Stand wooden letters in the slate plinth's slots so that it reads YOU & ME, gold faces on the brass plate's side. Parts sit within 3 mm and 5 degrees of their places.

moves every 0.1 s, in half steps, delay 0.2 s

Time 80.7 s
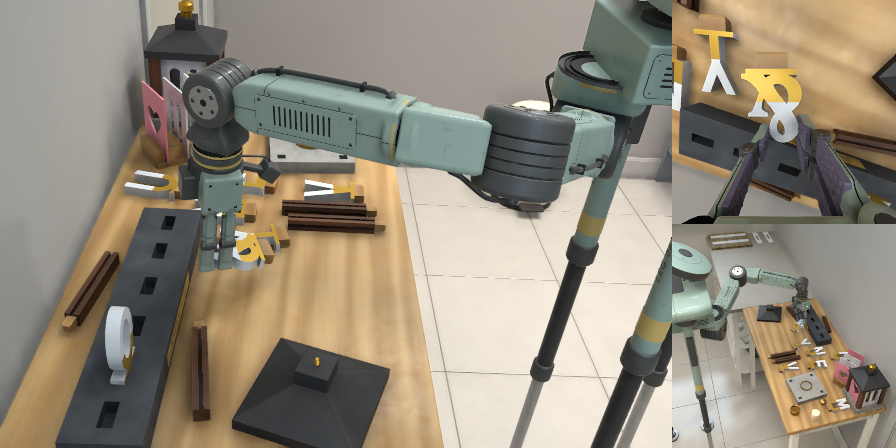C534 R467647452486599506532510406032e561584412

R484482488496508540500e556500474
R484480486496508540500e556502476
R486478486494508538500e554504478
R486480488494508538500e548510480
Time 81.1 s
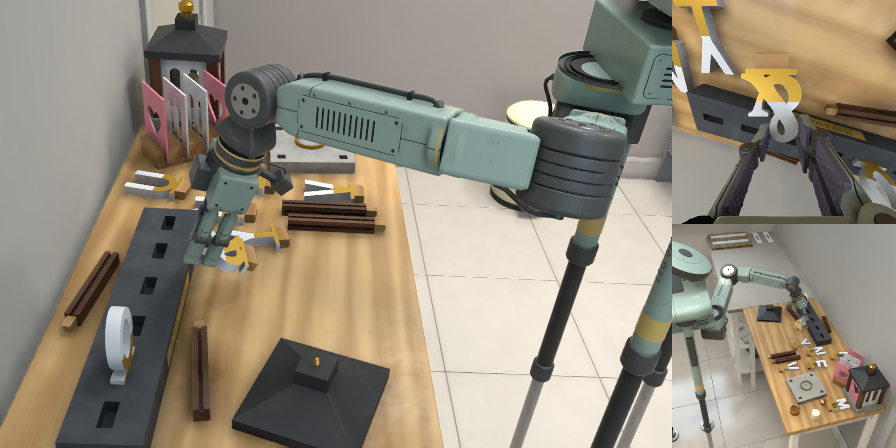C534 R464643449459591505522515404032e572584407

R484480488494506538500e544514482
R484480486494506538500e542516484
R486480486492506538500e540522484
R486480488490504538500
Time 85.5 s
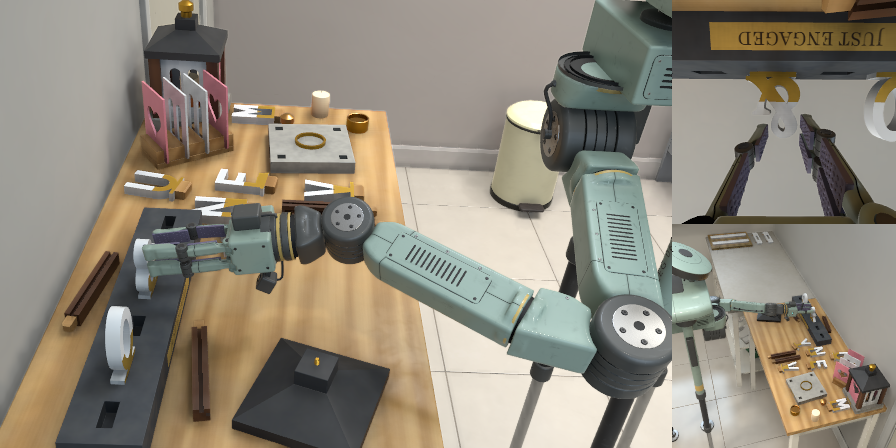C534 R457639440401517499501500400040e600636400

R512500568498504490500
R482506586498504484500
R464510596498506480500e394458502
R458510602498506478500e378448512
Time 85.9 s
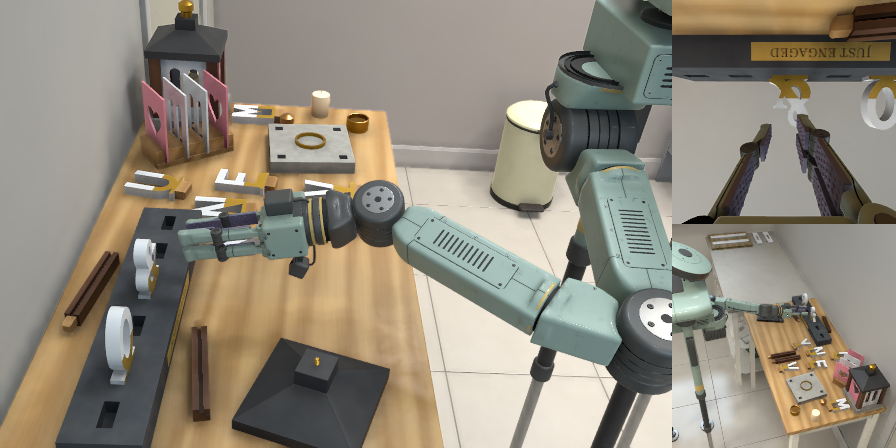C534 R463639453403524500499499400026e595632399

R458510600498506478500e380448522
R458508604498506478500e380452532
R458510600498506478500e386460542
R460510600498508480500e392462552
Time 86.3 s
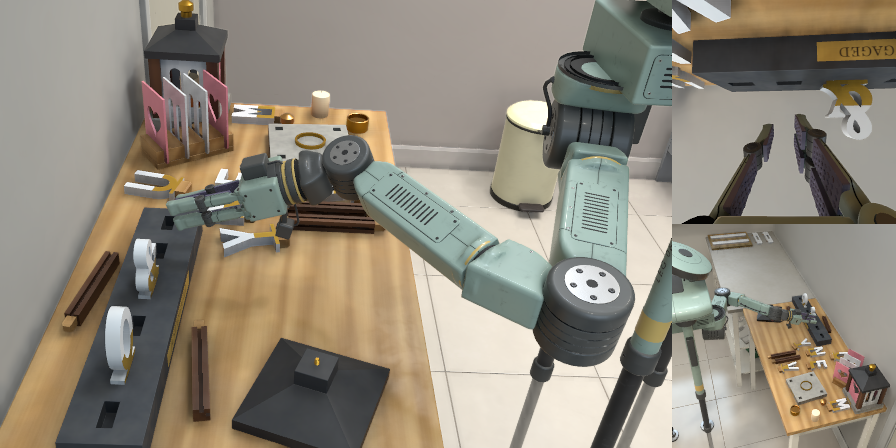C534 R454641474408539504495498400026e569622403

R460510598498508480500e402462554
R460510600498508478500e402464564
R458512602498508478500e406472572
R458508602498508480500
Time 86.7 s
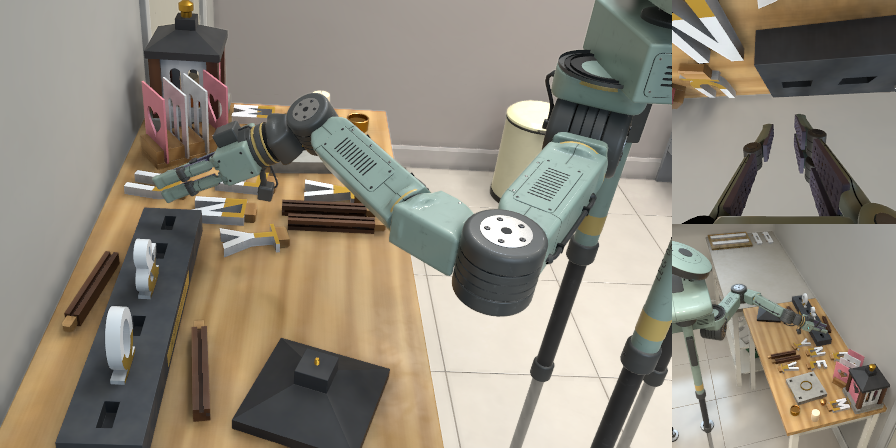C534 R445643495416553508489498401026e548614415

R460510600500506480500
R460512600500506478500e428480586
R460518594498506482500e438482584
R464526578498506488500e452494574
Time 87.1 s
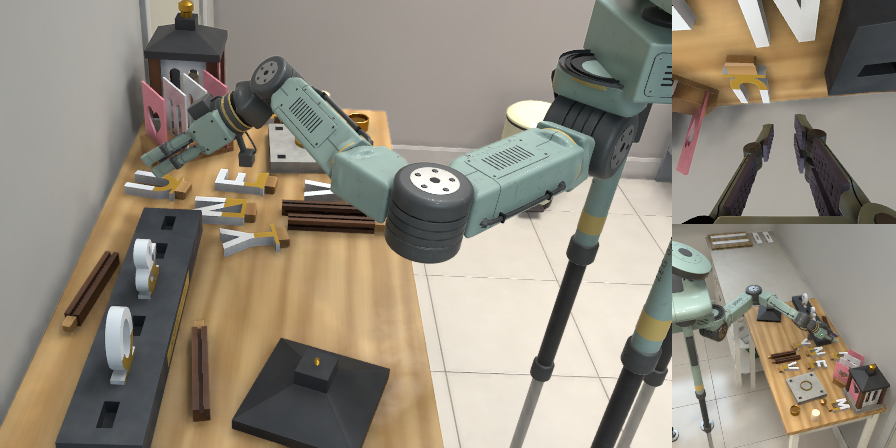C534 R438645514424564511485499401026e530610433

R472534554500504492500
R480534528
R488526510
R496516502
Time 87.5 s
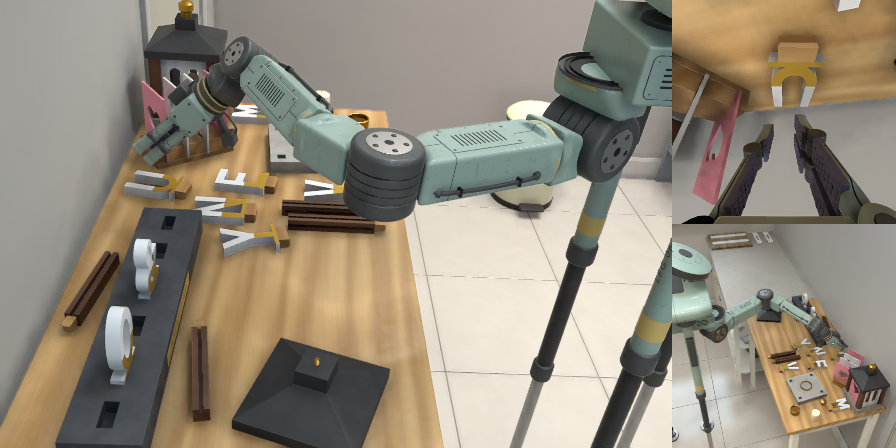C534 R431651529431571513481500402026e523610445

R498504498500500500500
hold
hold
R500514500
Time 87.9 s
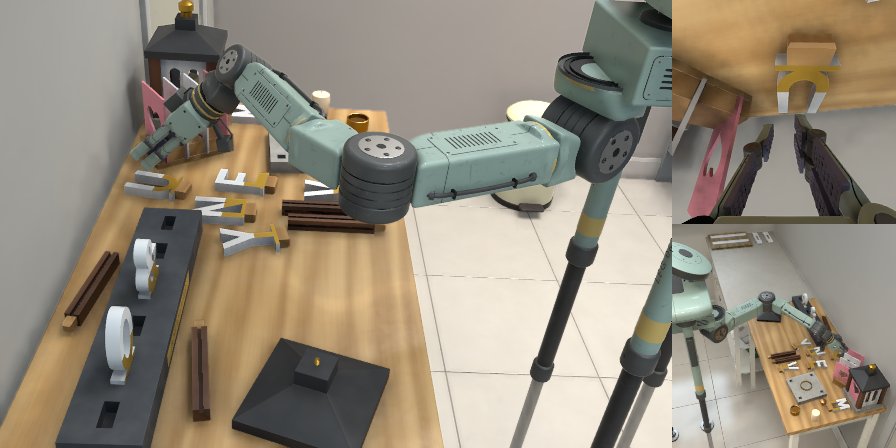C534 R430653529431571513481500402026e522612446

R500528502
R500536502
R500532500
R500524500
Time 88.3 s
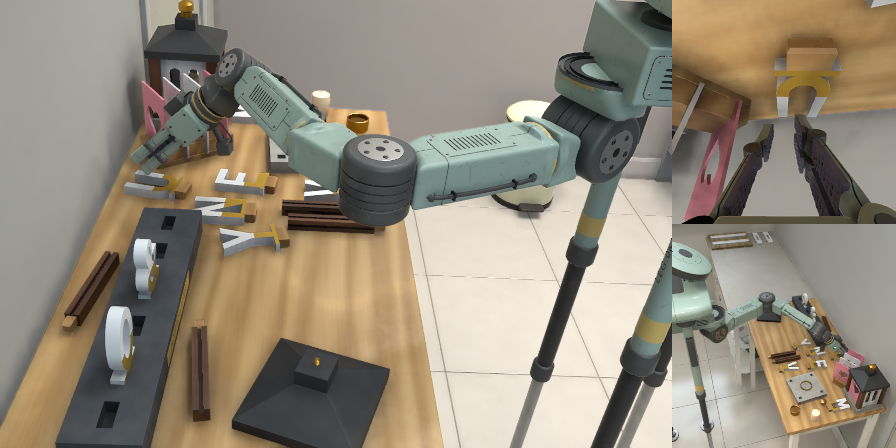C534 R430657529431571513481500402026e522615446

R500518500500500500474
R500512500e500498500
R500506500
hold
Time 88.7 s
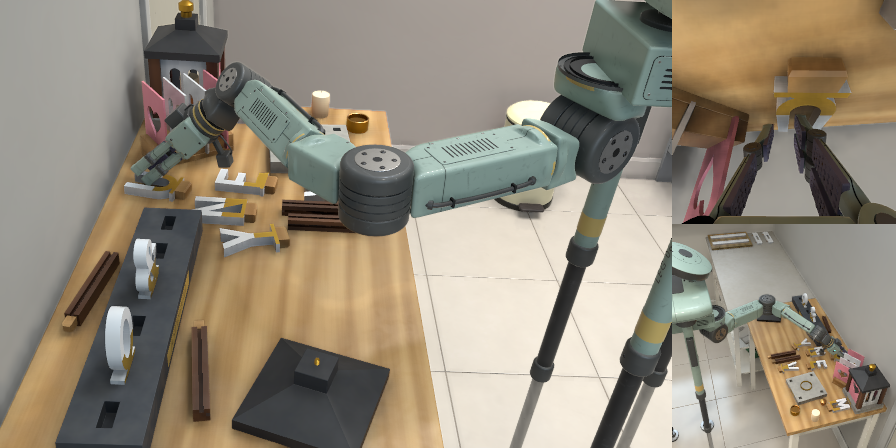C534 R430662529431571513481500402024e522617446

hold
hold
hold
hold
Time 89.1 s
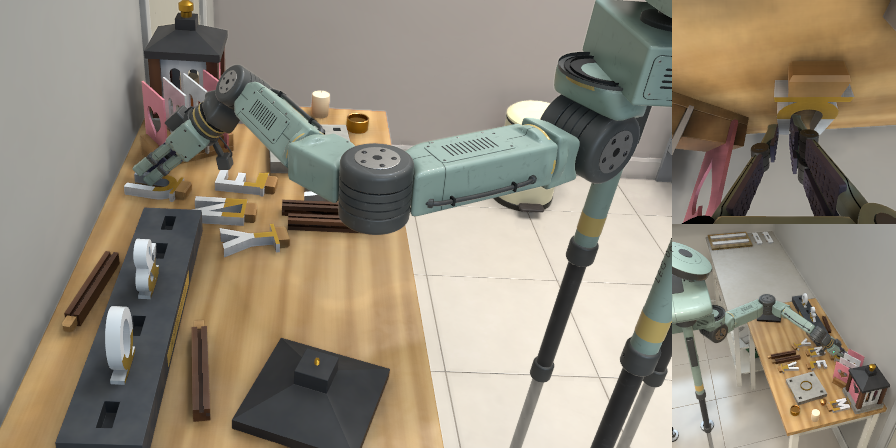C534 R430662529430571513481500402013e522616446

R500500500
R500490500
R500480500
R500466500
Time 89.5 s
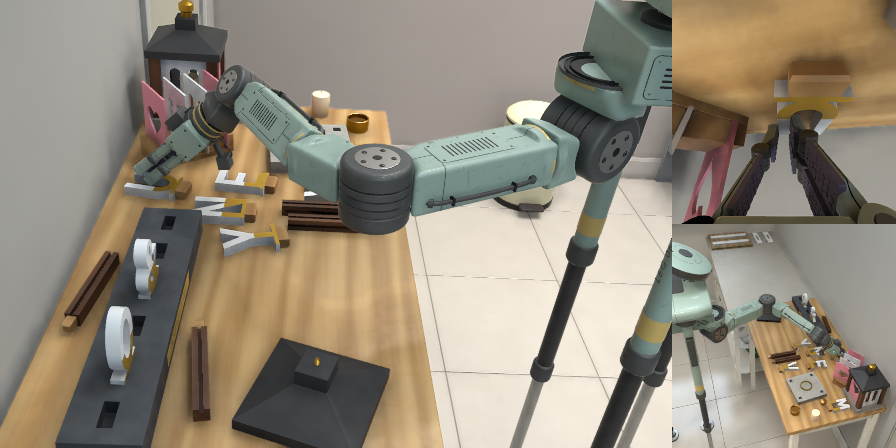C534 R430662529431571513481500402012e522616446

R500460500
R500460500
R500470500
R500484500
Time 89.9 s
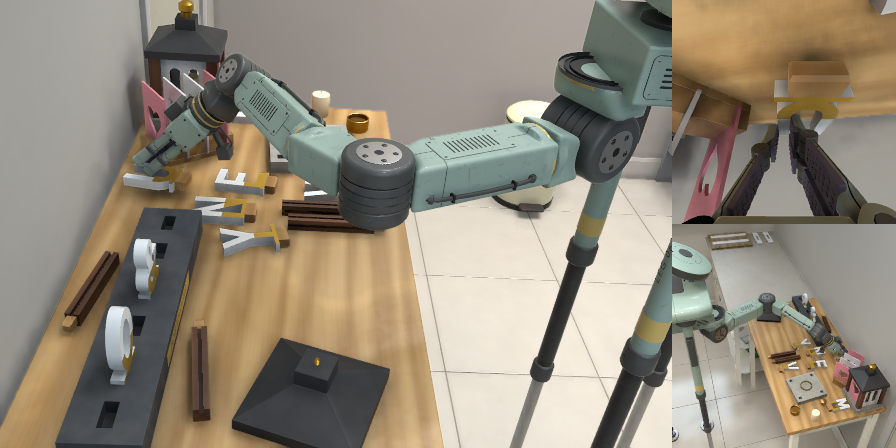C534 R430655529431571514481500402012e522613446

hold
hold
hold
R510494488e506492488
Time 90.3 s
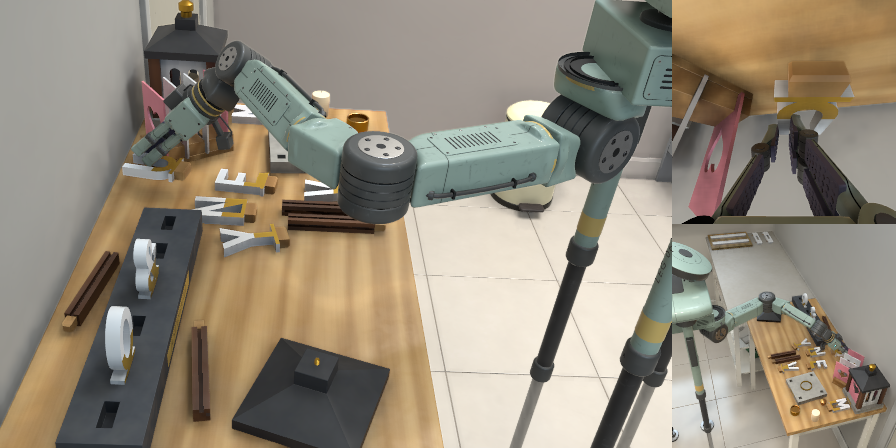C534 R430652529431571513481500402012e522612446

R522488474500498500500e514486474
R538480454500492498500e522482462
R550478442500484494500e528480456
R560474430500474492500e530474456
R564474426500466490500e528472462
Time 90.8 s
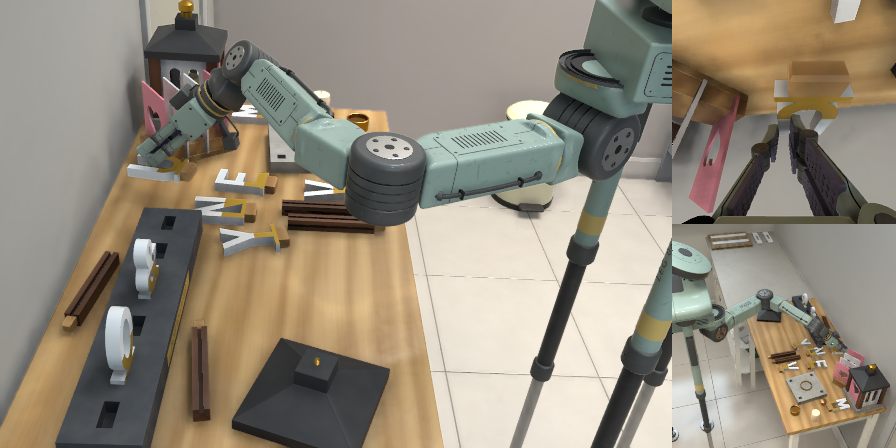C534 R435650523431571511485500401012e527609438

R568480420500462490500e530476462
R568484418500460490500e530480464
R568488420500460492500e530484466
R570490420500458494500e532482466
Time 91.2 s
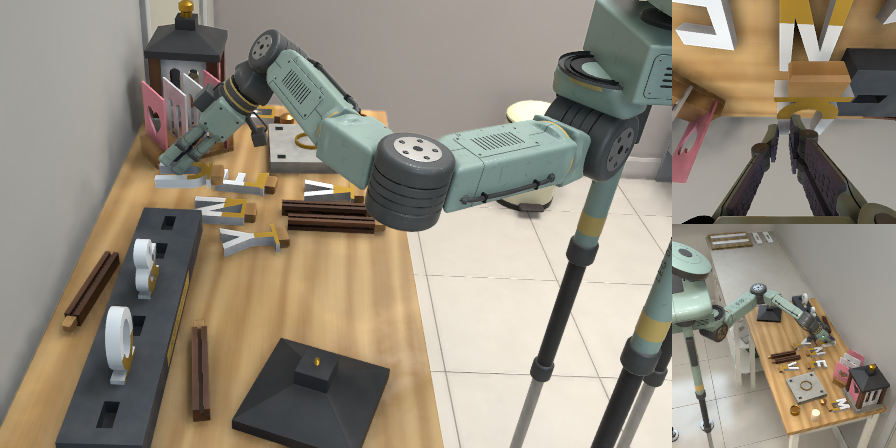C534 R450644505435576493512501401012e533604430

R568494420498460496500e532486468
R570498418498458496500e534484468
R568500420498460498500
R568500420496460498500e536484470
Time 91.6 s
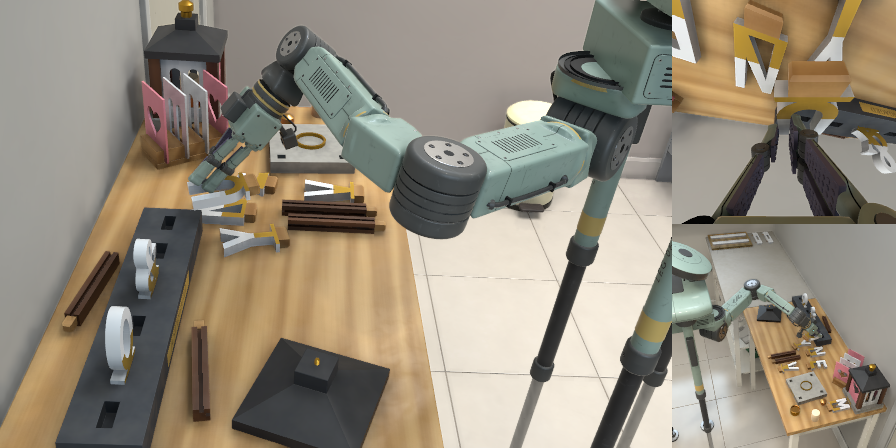C534 R463643490440577478536501407012e541601422

R570504418496458500500e544454472
R570506418496458502500e550424480
R570510420494460502500e548440480
R568516420494460504500e542476478
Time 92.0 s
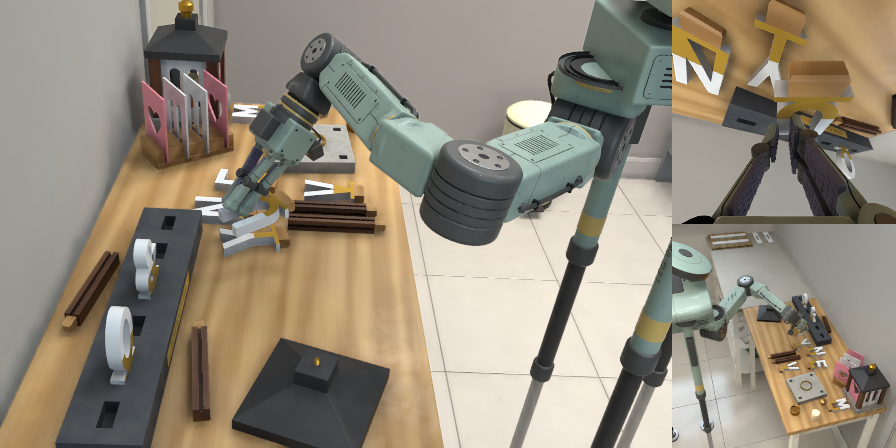C534 R479644472450576458564500423012e550593416

R566528422494460506500e540480480
R564538426494462506500e536472486
R552550440494472504500e524490488
R538560456496482502500e514514486
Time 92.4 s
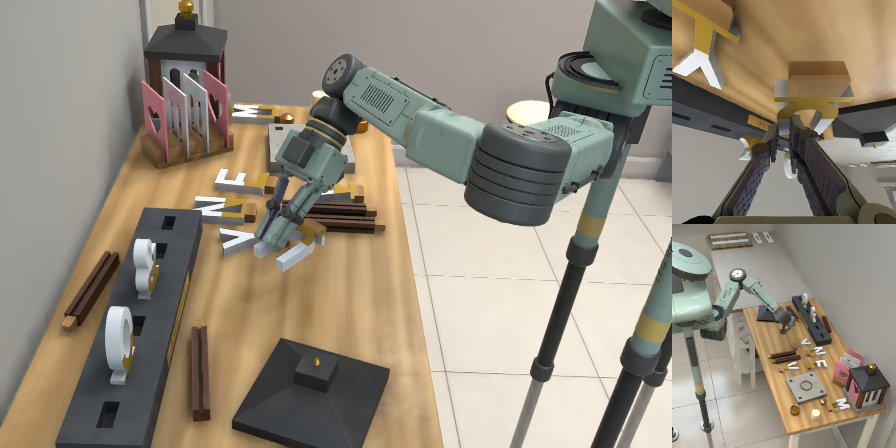C534 R491648457459572445580500441012e559587412

R520554478
R508540492
R502528500
R500518500
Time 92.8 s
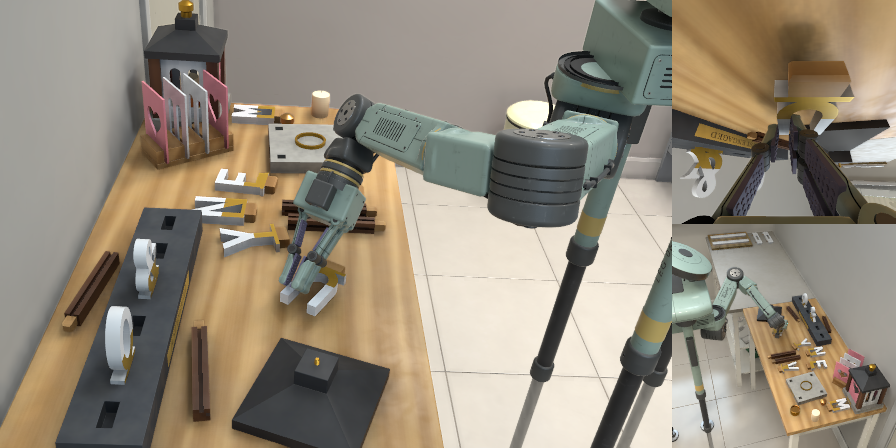C534 R498659450464570439586500450012e560590410

R500508500
hold
hold
R500500500500500500510
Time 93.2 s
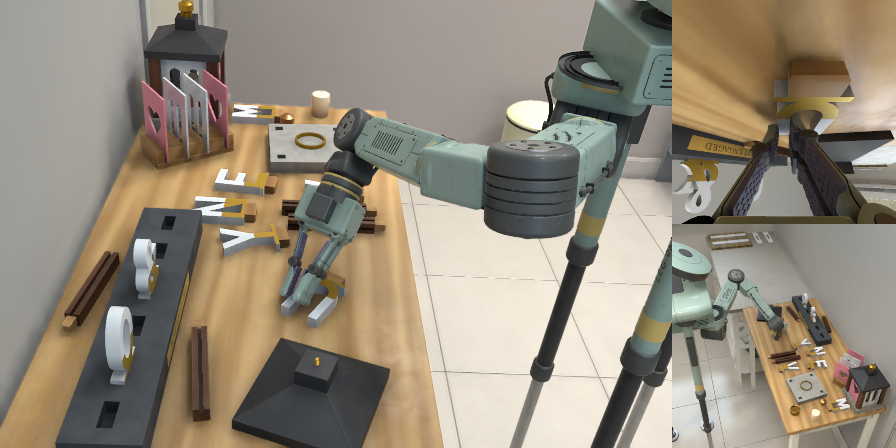C534 R498662450464571439586500450012e559592410

R500500500500498500506
hold
hold
hold
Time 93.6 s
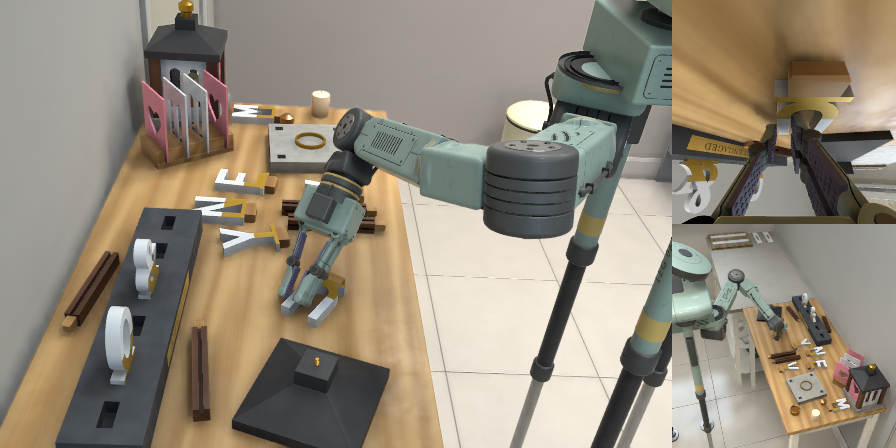C534 R498662450465570438587500450018e559592410

R500500500502500500500
R500500502508500496500
R500498502514500492500
R500498500518500490500e528500484
R500498500522500488500
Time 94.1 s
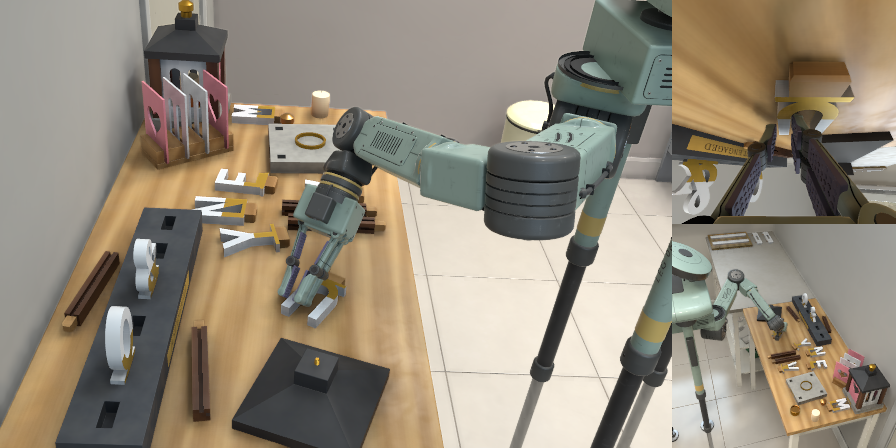C534 R498662450466573441587500450018e561593409

R502498500526500486500
R502498502530500484500
R502498502530500482500
R500496502530500484500
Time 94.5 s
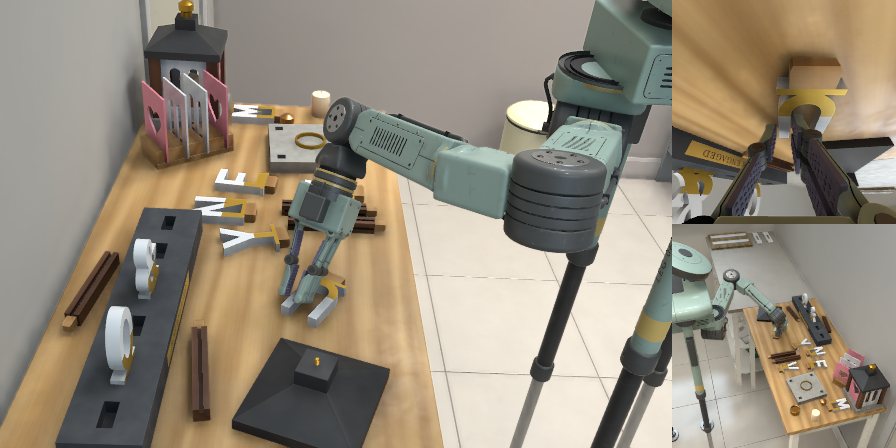C534 R499662450474585454587500451018e568595405

R500498500530500484500e524518488
R500498500530500482500
R500498500532500482500
R500500502532500482500
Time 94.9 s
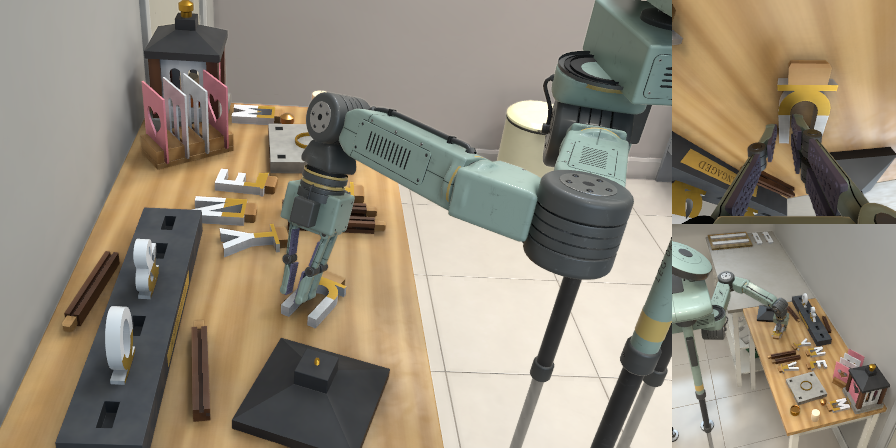C534 R499661450485595474587500451018e573599403

R500500500532500482500
R500500500532500482500
R502502500532500482500
R502502502530500482500
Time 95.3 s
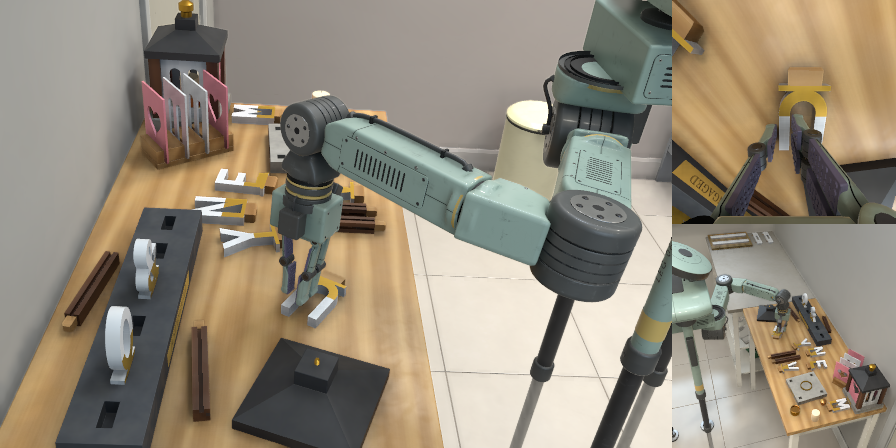C534 R499661450498600497587500451018e575606401

R500502500532500482500
R500502500532500482500e496524500
R500502502532500482500
R502502502530500482500
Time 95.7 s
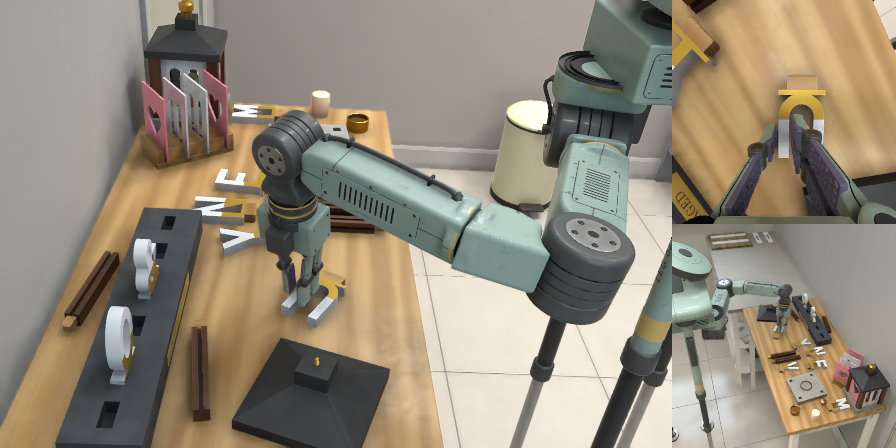C534 R499661451511597520587501451018e574613401

R500502502530500484500
R500504500528500484500
R500504500526500484500
R502504502522500486500e488514506
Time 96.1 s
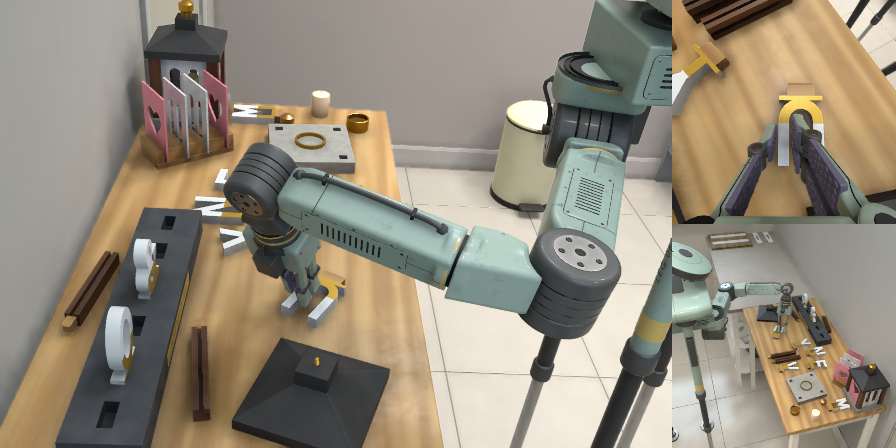C534 R499661451523588542587501451018e571619402

R502502502518500490500e496498502
R500500500512500494500
R500500500508500496500e498490500
hold
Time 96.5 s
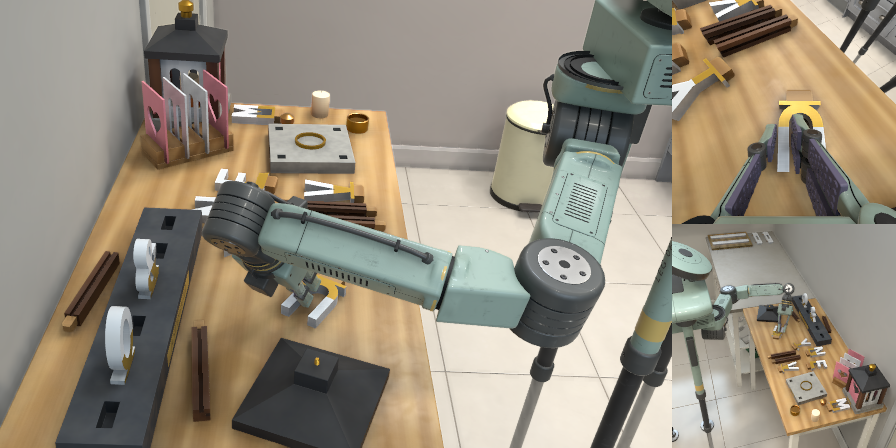C534 R499662451530578555587500451018e570621403

R500500500500498498481
R500502500
R500502500500500500500
hold
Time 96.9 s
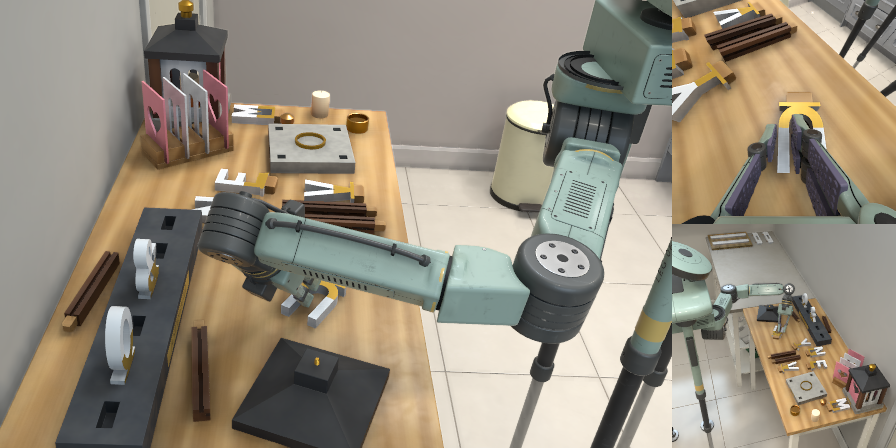C534 R499662451531577556588500452015e569620403

hold
hold
hold
hold
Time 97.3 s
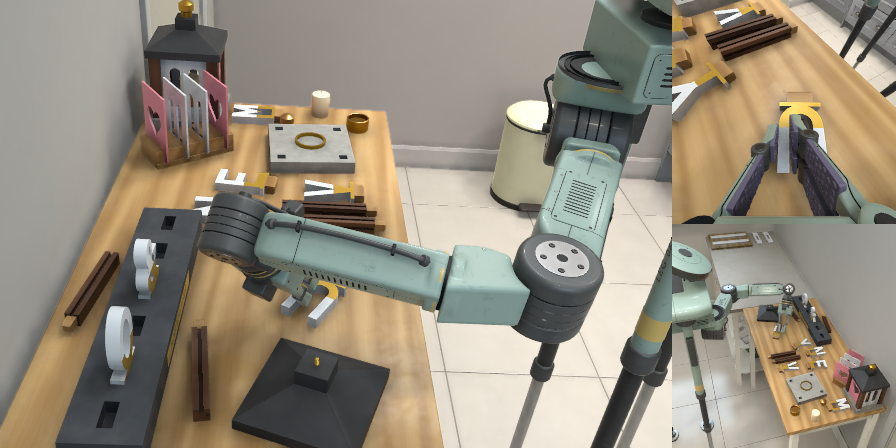C534 R499662451531577556587500451013e569620403

R500496500
R500488500
R500474500
R500462500
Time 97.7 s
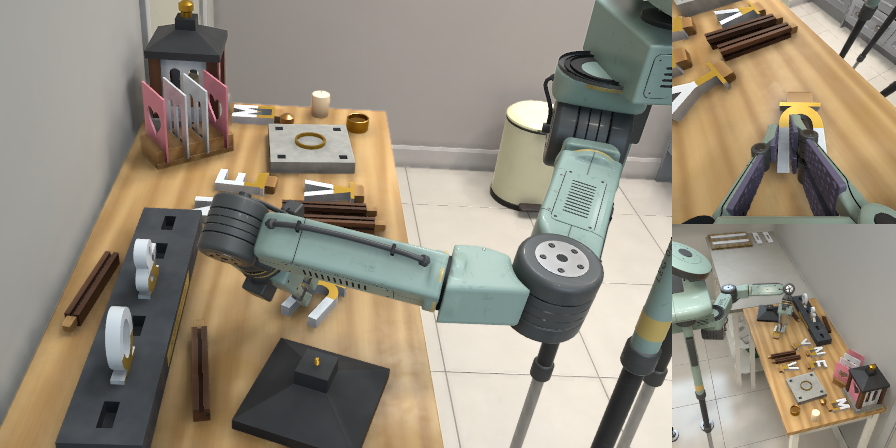C534 R499661451531577556587500451012e569619403

R500460500
R500466500
R500476500
R500488500
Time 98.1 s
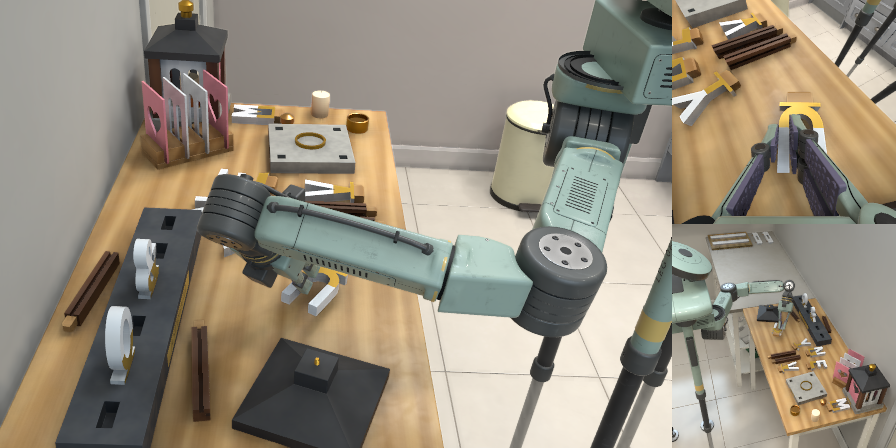C534 R499654451531577556587500451012e569616403

hold
hold
hold
R492488496500502504500
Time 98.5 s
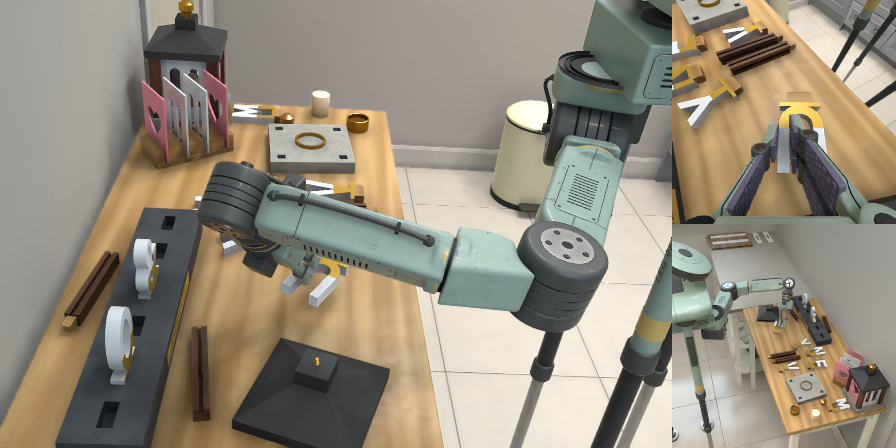C534 R499652451531577556587500451012e569615403

R482478492500502510500
R474470488498506522500
R470470486496510532500
R464468482494512544500e520484492
R462470480492516550500e528488490
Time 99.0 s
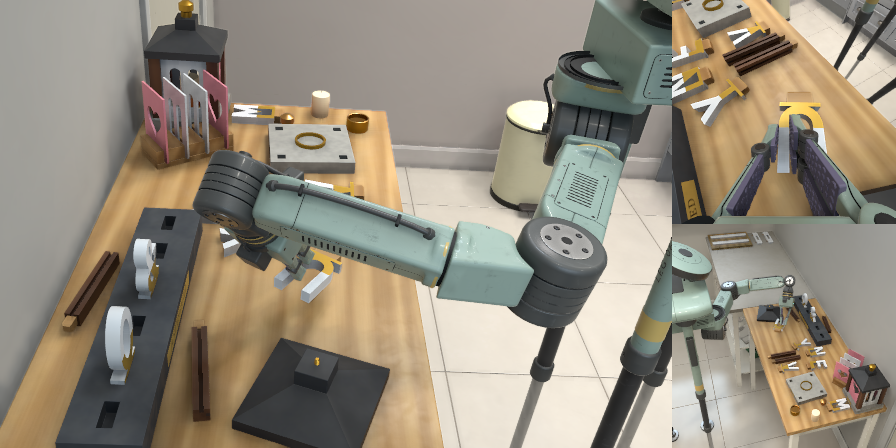C534 R495648449524580555585509448012e569613403

R458470478488518554500e528490490
R454474478484520556500
R452478476482520554500
R452486476480520552500
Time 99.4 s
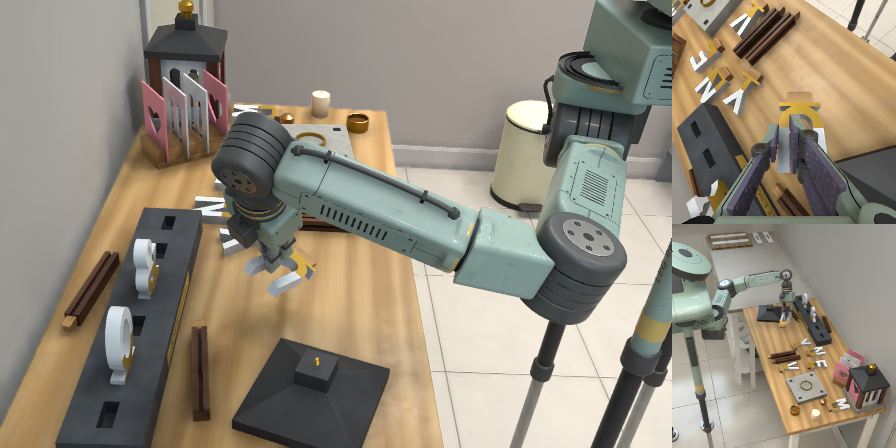C534 R487641445499588547570534437012e574611401

R450488474476520552500e524508492
R450492474472520550500
R448492474470520550500
R448492474468520548500
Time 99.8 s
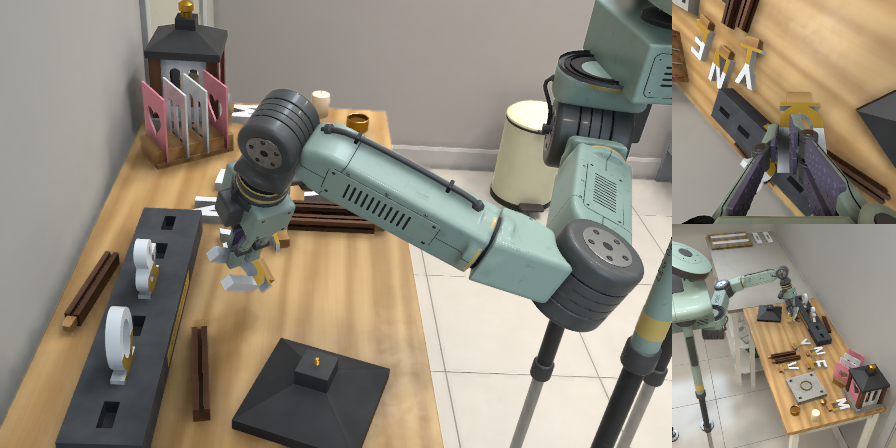C534 R475638439469589533541544420012e578613400

R450492474464518544500e516508496
R450490474460516544500
R452488474460514540500
R454486476460514538500
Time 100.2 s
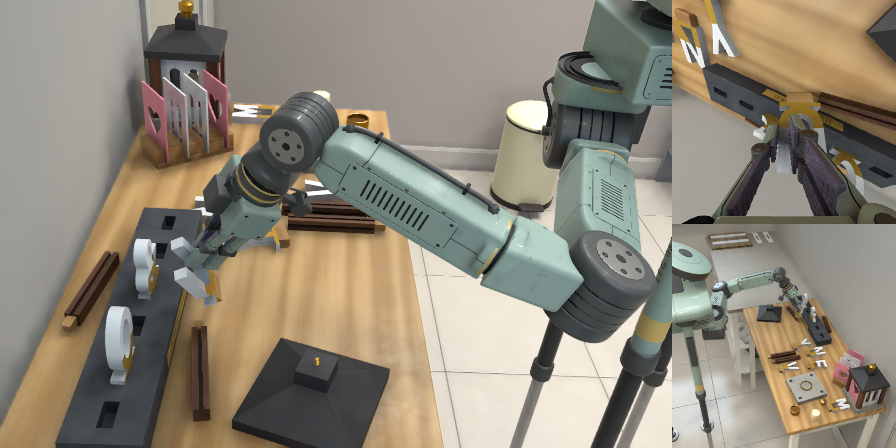C534 R464636434444581517516530406012e581616399

R456494480462512534500
R462508484468508526500e504512500
R470522488478506518500e500516502
R480528494488502510500e498514502
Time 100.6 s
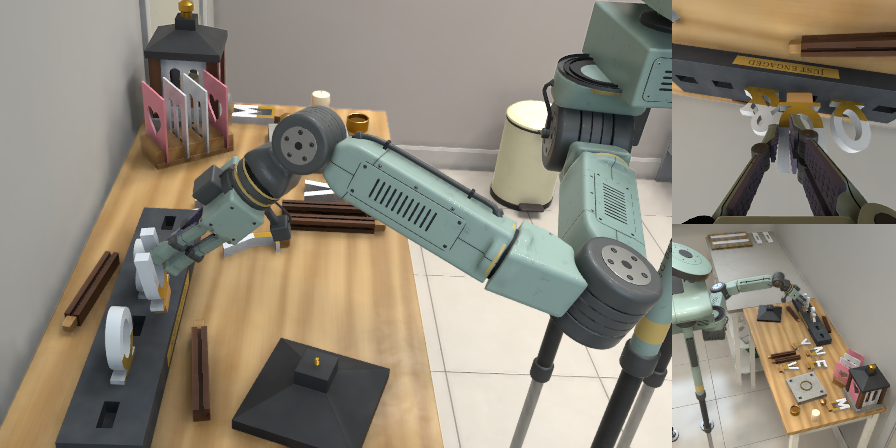C534 R456635430428569504503509400012e582618399

R492522498e496510502
R498508500498500500500e500504500
hold
R500500500
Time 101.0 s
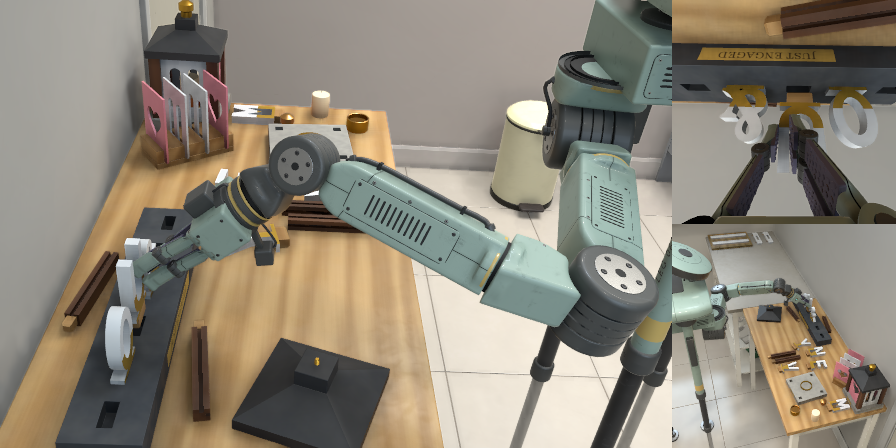C534 R453639428424565499501501400012e582620399

hold
hold
R500502500
R502506500500500502500
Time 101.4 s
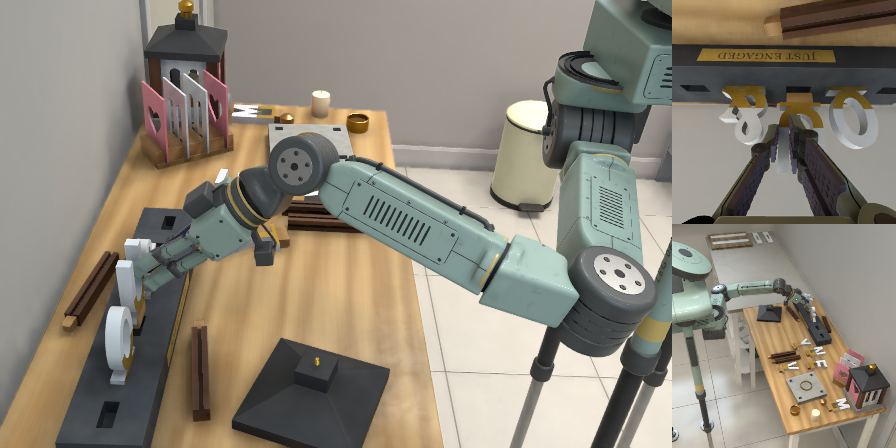C534 R453639428424565499501501400012e582620399

R502510500
R500510500500500502500
R500512500500500502500
R500512500
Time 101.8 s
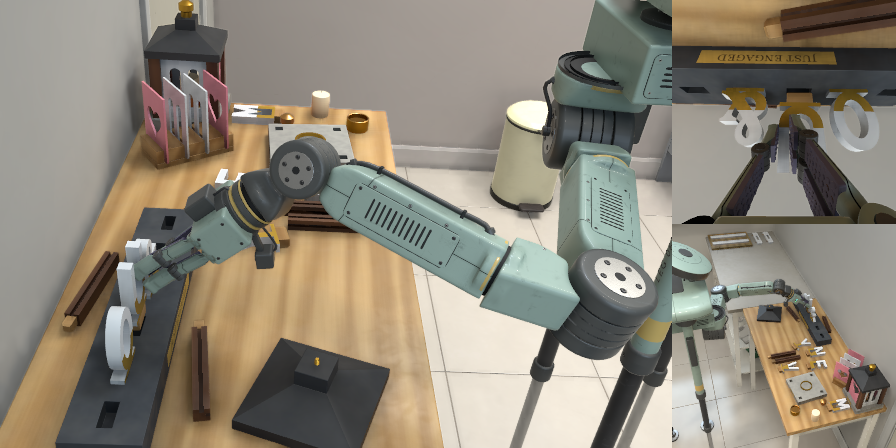C534 R453640428423564500501501400012e583622399

R500512500500500502500
R500510500
R502512500
R502512500
